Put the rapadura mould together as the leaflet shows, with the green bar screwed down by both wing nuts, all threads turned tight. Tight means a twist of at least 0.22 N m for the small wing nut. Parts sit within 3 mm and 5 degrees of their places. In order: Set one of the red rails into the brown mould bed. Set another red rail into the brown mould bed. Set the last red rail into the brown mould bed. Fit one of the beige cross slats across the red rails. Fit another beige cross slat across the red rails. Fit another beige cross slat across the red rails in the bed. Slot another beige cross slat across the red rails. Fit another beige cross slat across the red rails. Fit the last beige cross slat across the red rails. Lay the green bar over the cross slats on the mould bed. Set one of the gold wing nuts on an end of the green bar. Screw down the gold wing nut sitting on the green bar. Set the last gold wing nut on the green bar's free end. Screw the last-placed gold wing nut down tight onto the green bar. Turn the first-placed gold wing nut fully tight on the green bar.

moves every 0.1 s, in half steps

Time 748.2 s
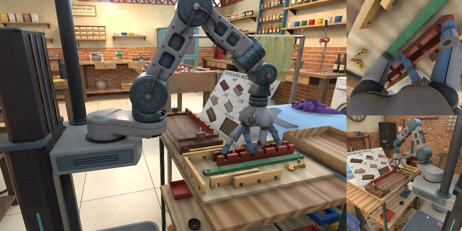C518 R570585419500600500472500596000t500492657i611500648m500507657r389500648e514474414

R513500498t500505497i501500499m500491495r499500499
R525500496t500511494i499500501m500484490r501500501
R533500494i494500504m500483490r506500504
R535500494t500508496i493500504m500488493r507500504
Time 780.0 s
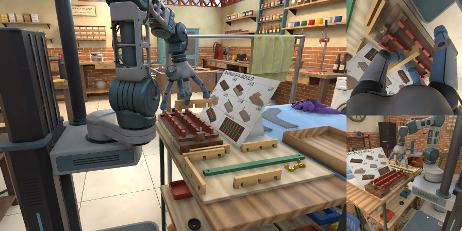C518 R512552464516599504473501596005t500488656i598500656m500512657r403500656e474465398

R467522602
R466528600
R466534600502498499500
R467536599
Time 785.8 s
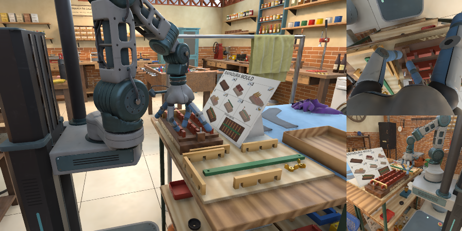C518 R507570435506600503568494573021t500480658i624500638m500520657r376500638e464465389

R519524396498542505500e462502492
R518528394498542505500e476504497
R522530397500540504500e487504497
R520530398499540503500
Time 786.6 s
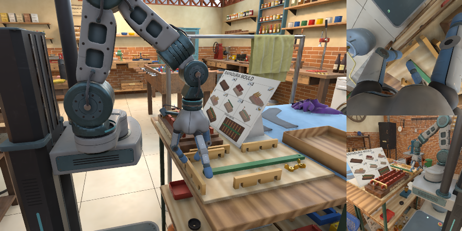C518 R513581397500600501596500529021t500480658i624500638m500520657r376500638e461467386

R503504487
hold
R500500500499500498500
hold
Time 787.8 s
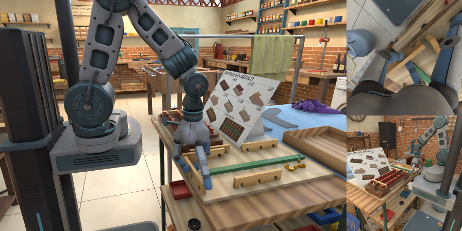C518 R514588396500600500596500528010t500486658i624500638m500515658r376500638e467468387

Rt500506500m500495500
Rt500503498m500496498
Rt500508495i498500502m500487493r503500503
Rt500513492i495500505m500479487r505500505
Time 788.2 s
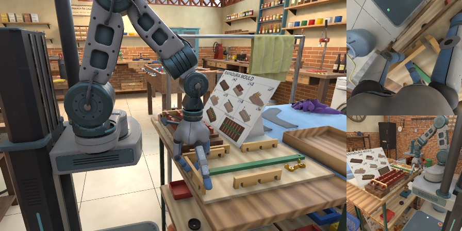C518 R514588396500600500596500528006t500489658i623500639m500514658r378500639e467468387

R500498500t500514491i493500506m500477486r507500506
R500480500t500515491i493500506r507500505
R499458503i493500506r507500505
R500432509500498500500t500514492i493500505r507500505
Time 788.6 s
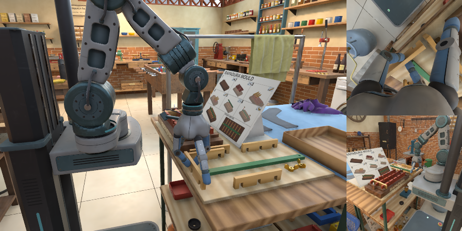C518 R514582396500600500596500528005t500489657i614500647m500513657r386500646e464467386

R501414520500494500500m500477486r507500505
R501412542500484500500i496500503r507500505
R500422567499476498500i495500503r507500504
R502446589501468497500r507500504
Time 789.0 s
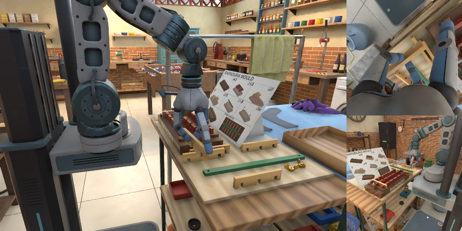C518 R514565406502600500592498540005t500489657i608500651m500513657r393500651e453465385

R502464602501462497500
R502476609501460497500i496500502r507500504
R501480612501460497500
R497486609500458496500i496500502r505500503
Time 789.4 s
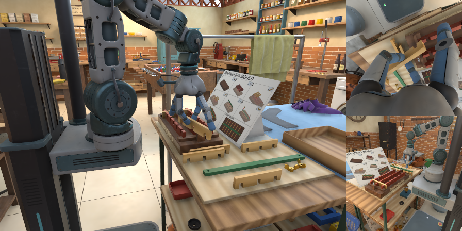C518 R515559429505600501576496565005t500489657i604500653m500513657r399500654e459465387

R496490607500458496500i496500502e540502536
R493494609500456496500i496500502r502500501e541504544
R490496608499454494500
R488500609499452494500i497500501
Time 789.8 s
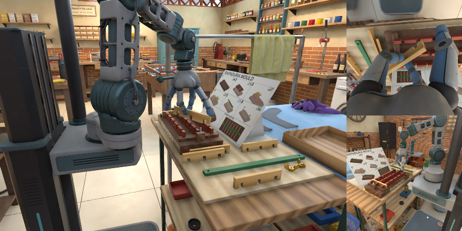C518 R513558453508600502550495586005t500489657i600500655m500513657r401500655e468466396

R485506608499452494500
R481510608499452494500
R480514607498450492500
R476518604496448493500
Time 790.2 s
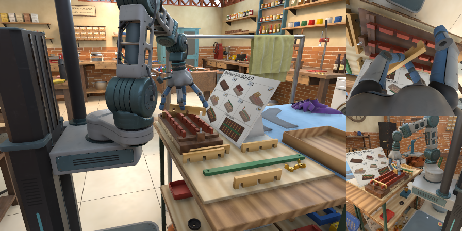C518 R510561476512599503515495599005t500489657i598500655m500513657r401500655e477467410

R474522603496448493500
R474526599495450491500
R474526590495454491500e503522577
R478520567497464495500
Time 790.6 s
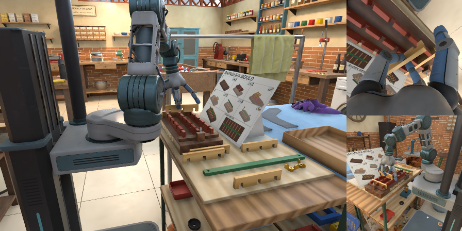C518 R505566496516599504480500598005t500489657i598500655m500513657r401500655e481471428

R484514544498476496500
R493506522501488497500
R497502508
hold
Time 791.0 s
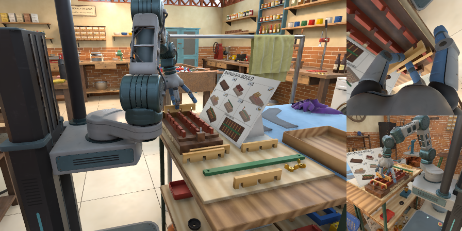C518 R503567500517598505472500596005t500489657i598500655m500513657r401500655e481473433

hold
R501510497501500502500t500513493i499500500m500476485r501500500
R500518496502498504500
R501524497
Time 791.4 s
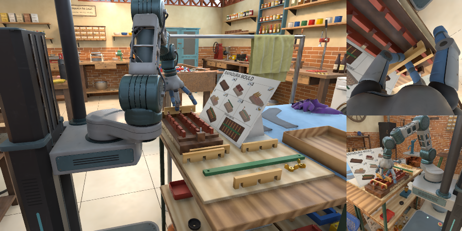C518 R503570500515599506472499596005t500489657i597500656m500513657r401500655e481473433

R500526500r502500501
R499522498
R500514500
R500508500
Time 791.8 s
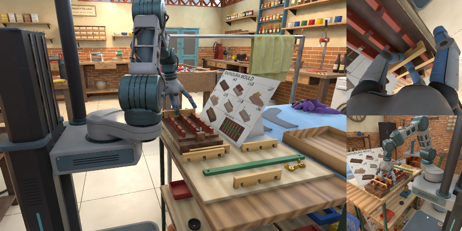C518 R503574500515599506471499596005t500489657i597500656m500513657r402500656e481474435

R503504501
hold
R503502501
R500508500
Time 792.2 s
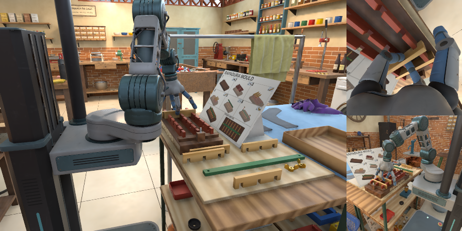C518 R504575500515599506471499596005t500489657i597500656m500513657r402500656e482474435

R500514500
R499516498
R499514498
R500510500
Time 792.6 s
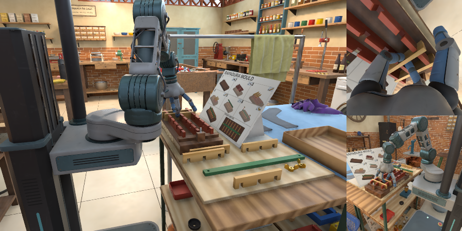C518 R503578500515599506471499596005t500489657i597500656m500513657r402500656e482475436

R500506500
hold
hold
R500502500t500510495m500481489
Rt500503499m500494497
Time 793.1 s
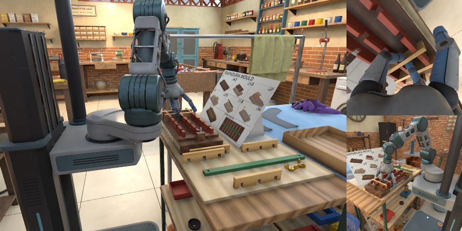C518 R503578500515599506471499596005t500489657i597500656m500513657r402500656e482475437

Rt500499500m500501500r501500500
Rt500497500m500503500r499500500
Rt500495500m500505500r500500501
Rt500493500i513500493m500506500r490500494
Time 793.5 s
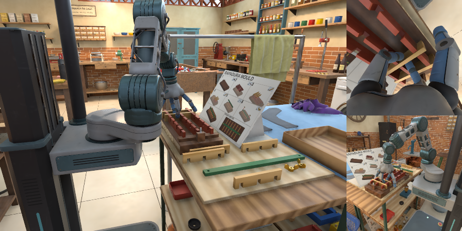C518 R503578500515599506471499596012t500485658i597500656m500516657r401500655e482475437

Ri517500491m500504500r484500490
Ri520500488r482500488
R500496500r485500489
R498480496i510500492r490500492
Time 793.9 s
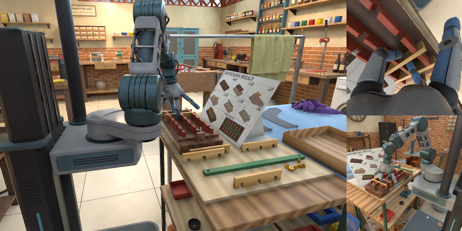C518 R503578500515599506471499596021t500480658i617500644m500520657r383500644e482475437

R496462488i507500494r494500495
R502458459
R510464427r498500498
R519476405
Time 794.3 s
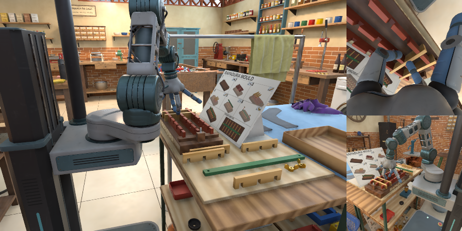C518 R504571491515599506471499596021t500480658i623500639m500520657r377500639e480471426

R521490395
R524498392
R524498392
R526498393
